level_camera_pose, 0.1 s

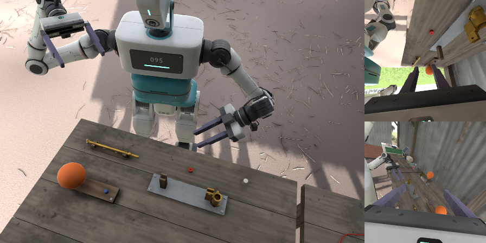R -315 544 647, 55 32 -77, -78 -13 -61, 128. L 92 783 481, -80 58 -14, 20 4 -98, 44. Base. Camera 972, 3 81 58, 100 -4 0
R421636412555532423422487439128 L523696370420558486520504402044 B500500500

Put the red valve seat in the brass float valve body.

L523708366428566479530503405044
